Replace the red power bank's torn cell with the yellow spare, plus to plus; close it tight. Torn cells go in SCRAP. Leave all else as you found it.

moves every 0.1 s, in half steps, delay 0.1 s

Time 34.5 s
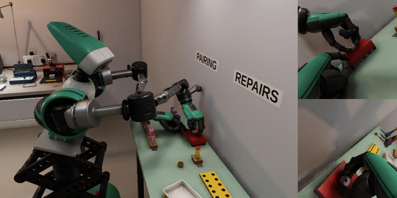C522 R552639485500600500552500415024t515527624i524567625m506565625r490540566l479539560e494583435 L528648494540592500408540498000t533422595i529390621m505460564r490462559l478462554e485591577

R500500500500496500500t500503500i500496500m501500500 Li498513505
R500500500500494500500t499505500i500495500m500501500
R502502501500490500500t499506500
R503502499499476502500t499500500i500496500 Li499512504
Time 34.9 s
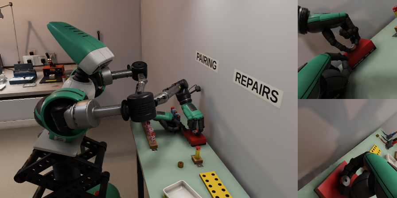C522 R552639485500600500556500417019t515529625i524562625m506565626r490540566l479539560e493583434 L528648494540592500408540498000t533422595i529390622m505460564r490462559l478462554e485591577

R503502499501442503500t500504499i500499500m500497499e487486447
R503502497501410503500t501510497i499497499m500495498r500500498l500501498
R500502496501396503500t501516495i499495498m500493497r500500497l501500497
R500502496501394503500e467504408
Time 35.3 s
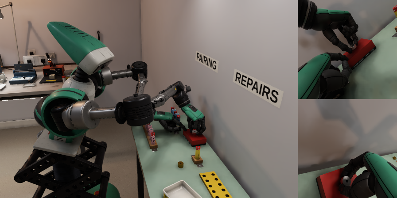C522 R552639485499600500589501454017t517530625i524561625m506563625r490540565l479539559e491581423 L528648494540592499408540498000t533422595i529390622m505460564r490462559l478462554e485591577

R502502496501394503500r500500497l501500497 Li498513503
R502502496502396501500t498514496r500500497
R502502494502400501500l500500498e473524445 Li498512503
R502502494502404501500m500495499r500500497l500500498 Li497513503
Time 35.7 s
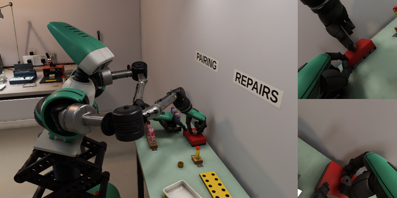C522 R552639485499600500595501530016t517531624i524561625m506563624r490540561l479539555e484584406 L528648494540592499408540498000t533422595i529390621m505460564r490462559l478462554e485591577

R502502496501408503500
R502502496501410503500t497513496i499494498r500501497l500501498
R502502496502408501500e512530514
R499500497504404502500
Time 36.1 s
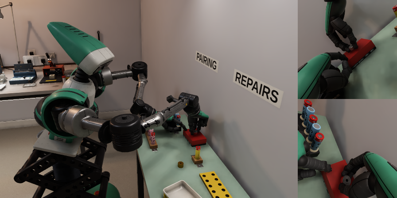C522 R552638484500600499555501584016t517532624i524561625m506563625r491540558l479540553e482590402 L528648494540592500408540498000t533422595i528390621m505460564r490462559l478462554e485591577

R499500497503402503500m500494498r499501498l500501499 Li498514504
R501498498501398503500
R501496498501410503500e535506582
R498496499502450501500r500502499l500501499
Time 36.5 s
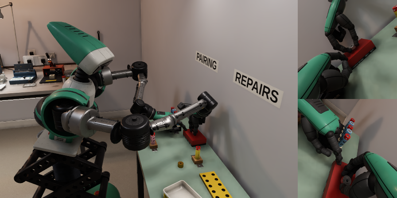C522 R552638484500600500486500599016t516532624i524561625m507564625r490541557l478541552e489596413 L528648494540592500408540498000t533422595i528390621m505460564r490462559l478462554e485591577

hold
R500498500499498502500 Li499513504
R502500501499500502500
hold
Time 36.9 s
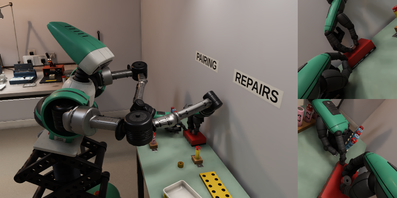C522 R551638484500600500472500596016t515532624i524561625m507564625r490543556l478542551e491596419 L528648494540592500408540498000t533422595i528391621m505460564r490462559l478462554e485591577

hold
hold
R502498501500506500500t500508498i499497499m500495498
R503498503500514500500t500502500i500499500m500499500
R503498503500528500500t500499500i500501500m500501500
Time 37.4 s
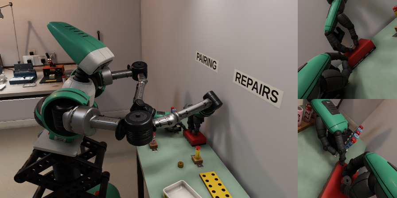C522 R552638484500600500474500597016t515532624i524560625m507564625r490543556l478542551e491596419 L528648494540592500408540498000t533422595i529391621m505460564r490462559l478462554e485591577

R504500502500544500500t500499500i500502500m500502500
R503502499498568499500t500499500i500503500m500502500e474486442 Li499512504
R503504499498588499500t500498500i500503500m500502500
R502504501499594497500t501495500i500506500m500505500r500499502l500499501
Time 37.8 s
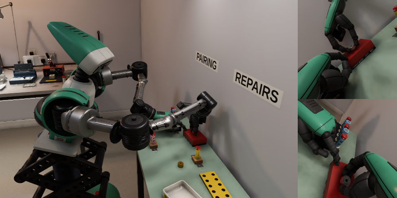C522 R552638484500600500508500600021t514529625i524563625m507566626r490543556l478542551e487595410 L528648494540592500408540498000t533422595i529390621m505460564r490462559l478462554e485591577

R504502500501592498500i500506500m500504500r500497503l500500503
R504500500501592498500m500502499r500499505l500499504e484458482
R503500499501592498500i500502500r500499503l501497504
R502500501501594498500r500501505l501498505
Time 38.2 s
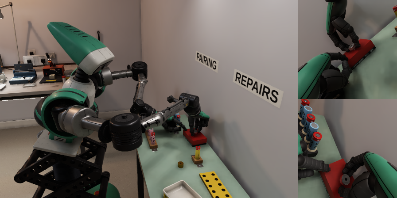C522 R552638484500600500569500572030t515525625i524569625m507570626r490541559l478541554e482588402 L528648494540592500408540498000t533422595i529390621m505460564r490462559l478462554e485591577

R504502502500598500500r500499505
R504500502499600497500r500499505e524472551
R504498502499600497500l500500502
R503498499498600499500e532484578 Li498513503
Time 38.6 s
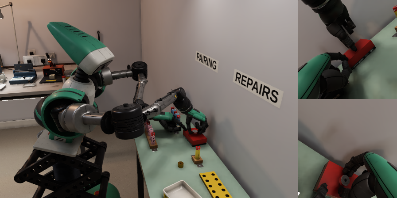C522 R552639485500600501600500509031t515524625i524570625m507570625r490540565l479539558e485581408 L528648494540592500408540498000t533422595i529390622m505460564r490462559l478462554e485591577

R502500501498600499500
R500500500498602499500e527494591
R499502502500600500500
R498500504497574501500
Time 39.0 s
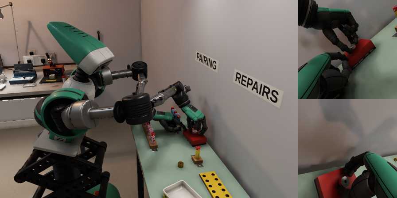C522 R553639484500600501579500439031t515524625i524570625m507570625r490540566l478539560e491579425 L528648494540592500408540498000t533422595i529390621m505460564r490462559l478462554e485591577

R497500503499534502500
R498500499499508502500
Li498513504
hold
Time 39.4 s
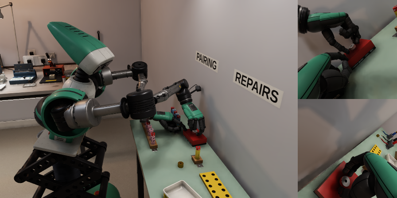C522 R553639485500600500555500416031t515524625i524570625m507570625r490540566l478539560e493581434 L528648494540592500408540498000t533422595i529391621m505460564r490462559l478462554e485591577

hold
Li499513504
R500502500
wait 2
R502500501t500502499
R501500503t500506499i500496500m500496500
Rt500506500
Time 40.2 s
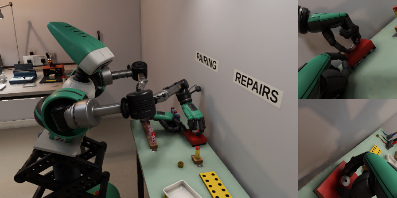C522 R553639485500600500555500416030t515524625i524570625m507570625r490540566l478539560e493581434 L528648494540592500408540498000t533422595i529390621m505460564r490462559l478462554e485591577

R501500503500498500500t500504500i500496500m500496500
Rt500498500i500496500m500496500
R503500499500496500500i500496500m500496500
R503502499500496500500i500495500m500501500
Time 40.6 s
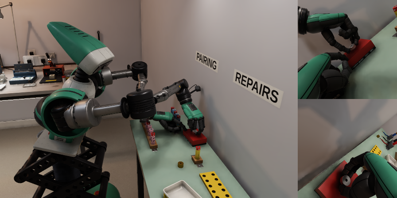C522 R553639485500600500556500417022t515528624i524565625m507565625r490540566l478539560e493581435 L528648494540592500408540498000t533422595i529390621m505460564r490462559l478462554e485591577

R500502500500492500500i500495500 Li498512504
R500502500500482500500i500495500
R500500500501448503500t500503500i499499500m500498500e490490452
R501502498501416503500t500509498i499497498m499495499r500501498l501500498
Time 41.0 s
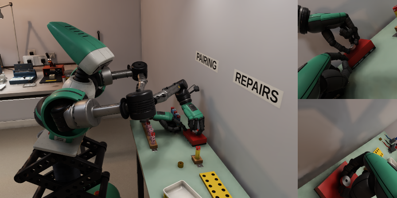C522 R553639485500600500562500422022t515526624i525561626m507566625r490540566l478539560e493581432 L528648494540592500408540498000t533422595i529390621m505460564r490462559l478462554e485591577

R501502498499400502500t501513497i498495498m499492498r500500497l501500497e473498409
R501502498499396502500t501512497
R501502498501396503500t500512497i499494498m500495498r500500497l501500497e466508416
R499502497501396503500t499513497i499493498r500500497
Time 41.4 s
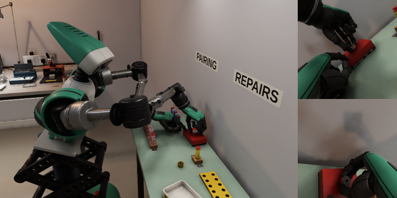C522 R552639485499600499598501480016t517530624i523560625m506562624r490540564l479539557e488580415 L528648494540592500408540498000t533422595i529390622m505460564r490462559l478462554e485591577

R500502496501400503500r500500497l500500498
R500504496501406503500t498512497m500495499r500500497l500500498
R499504497503410503500m500494498l500500498e490528476
R499502497503412503500r500501497l500501498 Li499513504
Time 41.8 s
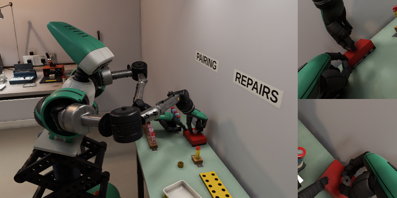C522 R552638485500600499586501552016t517531624i524560625m506563625r491540560l479539555e482585403 L528648494540592500408540498000t533422595i529390621m505460564r490462559l478462554e485591577

R499502497501410503500
R499502497501402503500e523552529
R499500497503396503500r499501498l500501499
R499500497503394503500 Li498513503
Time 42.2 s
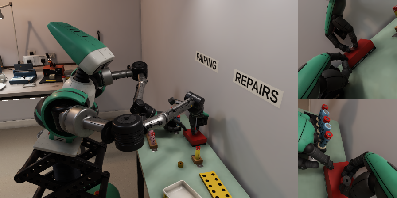C522 R552638485500600499534501594016t516531624i524560625m506563625r491541558l479540553e485593405 L528648494540592500408540498000t533422595i529390622m505460564r490462559l478462554e485591577

R498498499504410502500
R497498501502452501500r500502499l500501499
R497498501500486500500
hold
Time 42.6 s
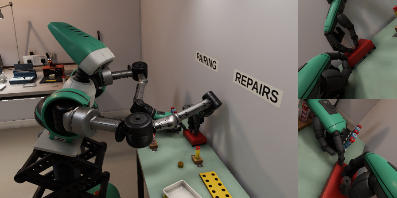C522 R552638484500600501475499597016t515530624i523559625m506562625r490542556l478541551e491597418 L528648494540592499408540498000t533422595i529391621m505460564r490462559l478462554e485591577

hold
hold
R502500501499506502500t500508498i500497499m500496499
R504498502500514500500t500502500i500499500m500499500
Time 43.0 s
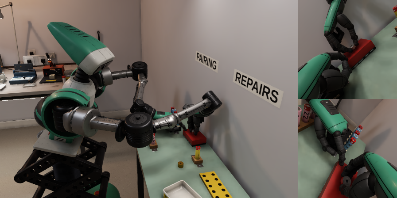C522 R551638484500600501474499597016t515530624i523559625m506562625r490543556l478542551e491597418 L528648494540592500408540498000t533422595i528391621m505460564r490462559l478462554e485591577

R502498501500528500500t500499500i500501500m500501500e489492474 Li499512504
R502500501500544500500t500499500i500502500m500501500
R502502501498566499500t501499500i500503500m500502500 Li499512504
R504506500498586499500t501498500i500503500m500502500e468482437 Li499511503
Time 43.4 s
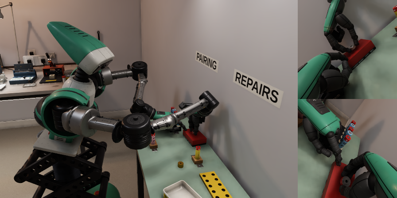C522 R552638485500600500495500600020t514528625i524560625m506564625r490543556l478542551e489596413 L528647494540592500408540498000t533422595i529391622m505460564r490462559l478462554e485591577

R504502500499596497500t501495500i500508500m500505500r500499502l500499501
R503502499501596498500i499508500r500497503l501497503
R504500502501592498500t500498500m500503500r500499505l500499504
R504500500501592498500i500502500r500499503l500499503
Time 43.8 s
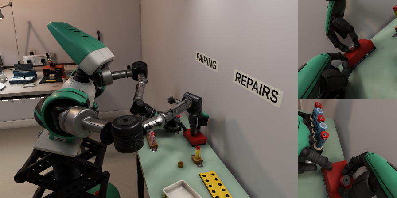C522 R552638485500600500558500582029t515524625i524568625m506569625r490542557l478541552e483591402 L528648494540592500408540498000t533422595i529391621m505460564r490462559l478462554e485591577

R504500500501594498500t500501500r500501505l500501504e506466518
R504500502499596497500r500499505l501499504
R504500502499598497500r500499505l501499504 Li499511504
R502500501498600499500e530478564
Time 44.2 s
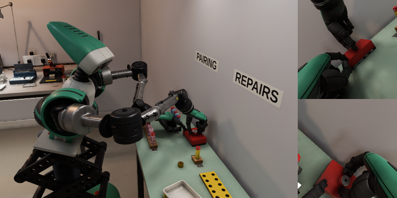C522 R552638485500600500597500526031t515524625i524570625m506569625r490541563l478540557e484584405 L528648494540592500408540498000t533422595i529391621m505460564r490462559l478462554e485591577

R503500499498600499500
R502498501498600499500
R502500501498600499500e528500590 Li499511503
R499500502500598500500 Li499510503
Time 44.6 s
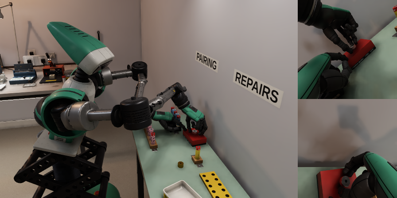C522 R553639485500600501589500454031t515524625i524570625m506569625r490540566l479539559e490582420 L528648494540592500408540498000t533422595i529390622m505460564r490462559l478462554e485591577

R497500501499568502500
R497502501499530502500 Li499511503
hold
hold
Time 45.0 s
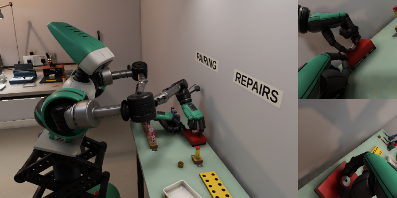C522 R553639485500600501556500417031t515524625i524570625m506569625r490540566l479539559e493583433 L528648494540592500408540498000t533422595i529390621m505460564r490462559l478462554e485591577

Rt500502500i500499500m500498500
R502500501499498502500t500506500i500495500m500495500
R502500501m500495500
R500500500500498500500t500505500i500495500m500495500
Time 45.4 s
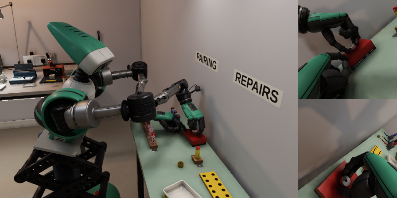C522 R553639485500600500556501417025t515527625i524567625m506566626r490540566l479539559e493583433 L528648494540592500408540498000t533422595i529390621m505460564r490462559l478462554e485591577

R500502500500496500500t500500499i500495500m500494500
R502502501500494500500i500495500m500497500
R503502499500492500500i500495500m500500499
R500500500500482500500t500505499i500499499m500497498
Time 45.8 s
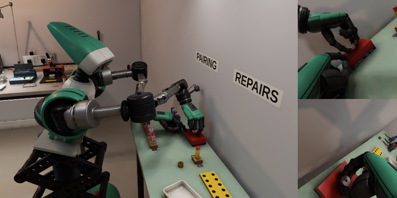C522 R553639485500600500559500419020t515527624i524562626m506563626r490540566l479539559e493583433 L528648494540592500408540498000t533422595i529390621m505460564r490462559l478462554e485591577

R502502501499448502500t500511498i499498499m500495498r500500498l500501498e489490454
R503502499499416502500t501512497i499497498m500494498r500500497l501500497
R501502498501400503500t500511498e472496410
R501502498501396503500t500512497i499496498r500500497l501501497
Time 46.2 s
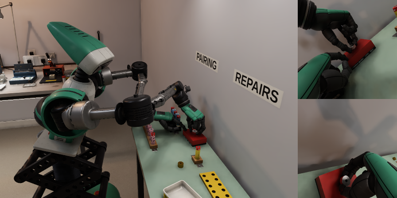C522 R552639485499600500589500454017t516529624i524562625m506562625r490540564l479539557e491582423 L528648494540592500408540498000t533422595i529390621m505460564r490462559l478462554e485591577

R501502498501396503500t499513497i499495499m500494498r500500497l501500498e467512419
R501504498501396503500t499514496i499494499l500500498
R501504498501400503500r500500497l500500498
R501504498503404503500i499494498l500500498e480522464
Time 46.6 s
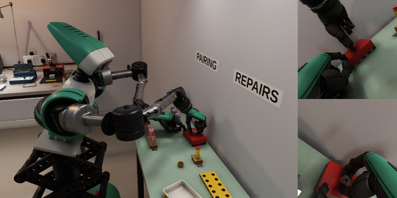C522 R552638485499600499595501530017t517530624i524562625m506562625r490540561l479539555e484584407 L528648494540592500408540498000t533422595i529390621m505460564r490462559l478462554e485591577

R498504499503406503500r500501497l500501498
R498504499501408503500
R498502499501404503500e514548514
R498502499503398503500m499492497r499501499l500501499
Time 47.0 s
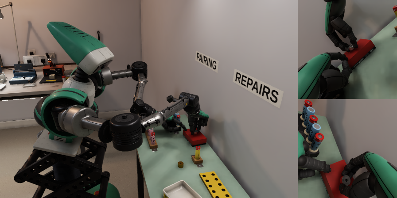C522 R552638485500600499554501584017t516531624i524562625m507563625r490541558l479540552e482590402 L528648494540592500408540498000t533422595i529390621m505460564r490462559l478462554e485591577

R496500498503396503500
R496500498501396503500 Li498511504
R497498501502418501500r500501499l500501499
R497498503502460501500
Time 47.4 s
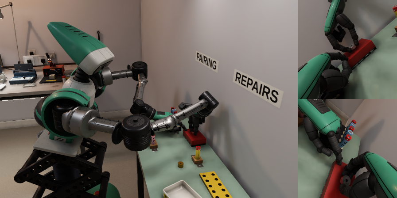C522 R552638484500600500482500598016t516530624i524561625m505562625r490541557l478541552e489597414 L528648494540592500408540498000t533422595i528390621m505460564r490462559l478462554e485591577

hold
R499500502 Li500510503
hold
Rt500510497i499497499m501495498r500501500
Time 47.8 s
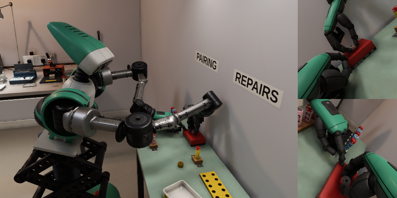C522 R551638484500600501473499596016t515530624i524560625m505562625r490542556l478542551e491598419 L528647494540592500408540498000t533422595i528391622m505460564r490462559l478462554e485591577

R499498502498506499500t500504499i500499499m500498499
R500498500498514499500t500499500i500501500m500501500r500499500
R502500501498528499500i500502500m500502500r500499500
R502500501500544500500t500499500i500502500m500502500e483494458
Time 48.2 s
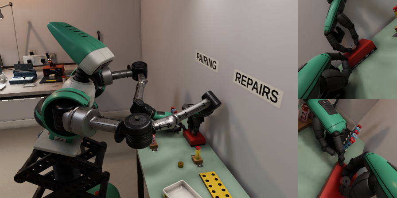C522 R551638484500600500479500598019t515527624i524561624m505563625r490542556l478542551e491598418 L528648494540592500408540498000t533422595i528391622m505460564r490462559l478462554e485591577

R502502501500568500500t501499500i500503500m500503500
R504502500498588499500t501497499i500505500m500505500r500500501l500499501 Li500509502
R504504500499596497500t501497500i500506501m500505500r500498503e468474446
R504502502499596497500t500498500r500499506l501498505
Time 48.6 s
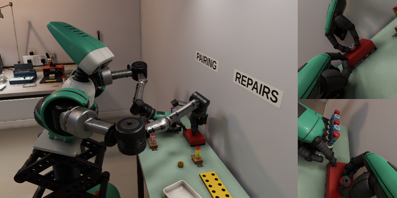C522 R552638484500600499533501594026t516525624i524565625m506567625r490542557l478541551e485596407 L528648494540592500408540498000t533422595i529390621m505460564r490462559l478462554e485591577

R502500501501594498500m501502500l501499503
R504500500501594498500i500501500r500500503l501499506 Li499510503
R504500500501596498500r500500502l500499504e508472516
R504500500501598498500r500500502l500499504
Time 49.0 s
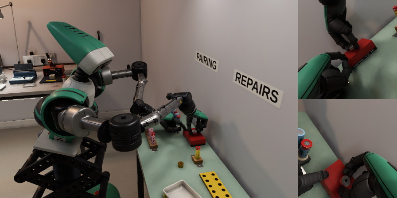C522 R552638485499600500586500551030t516524624i524569625m506569625r490540562l479540556e482589402 L528648494540592500408540498000t533422595i529390621m505460564r490462559l478462554e485591577

R504500500499600497500r500500502l500500502e527478550
R504500500498600499500r500500502 Li499511504
R502500501498600499500r500500502e533486577
R500500500498600499500
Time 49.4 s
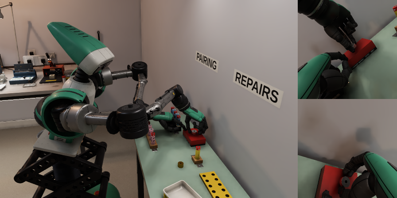C522 R552639485500600501598501480031t516524624i524569625m507570625r490540565l478539559e487585411 L528648494540592500408540498000t533422595i529390621m505460564r490462559l478462554e485591577

R500498500498600499500e529496592
R499500502498600499500 Li500510503
R499502502497572501500
R497504501499530502500
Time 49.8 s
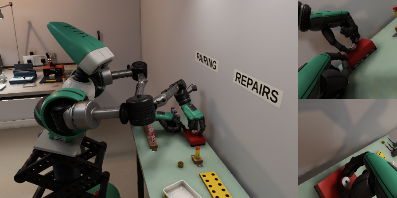C522 R552639485501600501560500420031t516524624i524569625m507570625r490540566l479539559e493584429 L528648494540592500408540498000t533422595i529390621m505460564r490462559l478462554e485591577

hold
hold
R500500500499500502500t499501500i500499500m500499500
Rt499505500i500496500m500495500
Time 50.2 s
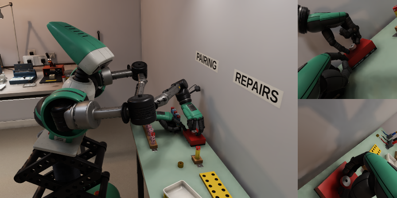C522 R552639485500600500555500416031t516524624i524569625m507570625r490540566l479539559e494585433 L528648494540592500408540498000t533422595i529390621m505460564r490462559l478462554e485591577

R500500500500498500500 Li499510503
Rt500505500i500495500m500495500
R503500499500496500500t500504500i500495500m500495500
R503502499499494502500t500504500i500495500m500495500
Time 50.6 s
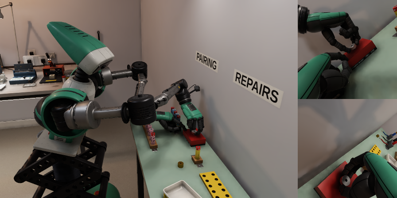C522 R552639485500600500556500417021t515529624i524564625m507564625r490540566l479539559e494585433 L528648494540592500408540498000t533422595i529390621m505460564r490462559l478462554e485591577

R501502498499492502500t500499500i500495500m499500500
R500502500500482500500i500497500m500501500
R502502501502448501500t500507498m500496498e490490452
R503502499501414503500t501513497i499496498m500493498r500500497l500500498
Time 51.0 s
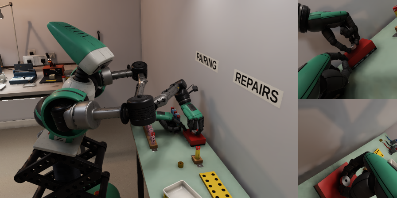C522 R552639485500600500566500425020t515528625i524561626m506564626r490540566l479539559e493585431 L528648494540592500408540498000t533422595i529390621m505460564r490462559l478462554e485591577

R502502496499398502500t501513497i499495498l501500497e472498410
R502502496501394503500t500514496i499495498r500500497
R502502496501394503500t499516496i499494498m500494498r500500497l501501497e463508417
R502504496501394503500t499516495r500500497
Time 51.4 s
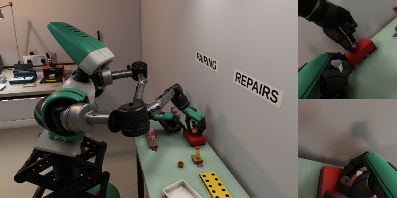C522 R552638485499600500600501492017t517529625i524560625m506562625r490540563l479539557e488584413 L528648494540592500408540498000t533422595i529390621m505460564r490462559l478462554e485591577

R502504496501400503500m500494497l500500498
R502504496502404501500r500500497l500500498
R502504496502406501500t498515496l500500498
R502502496503406503500e503524499 Li499510504
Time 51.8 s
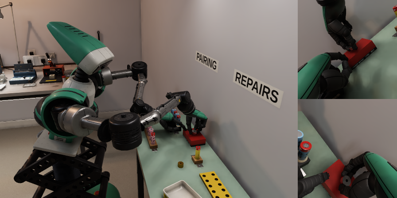C522 R551638485500600499579500561016t517530624i524561625m507562625r490540559l479540554e482589402 L528648494540592500408540498000t533422595i529390621m505460564r490462559l478462554e485591577

R501502498503406503500r500501498l500501498
R501502498501402503500
R499500497501398503500
R499498497503394503500t499514496m499492497r499501499l500501499 Li499510503
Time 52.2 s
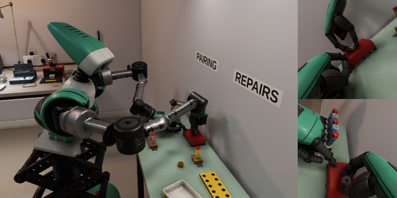C522 R551638484500600499520501598016t516531624i524561625m507563625r491541557l478541552e485595405 L528648494540592500408540498000t533422595i529390622m505460564r490462559l478462554e485591577

R498498499503410503500e535502582
R499498502502450501500
Rr500502499 Li499508502
hold
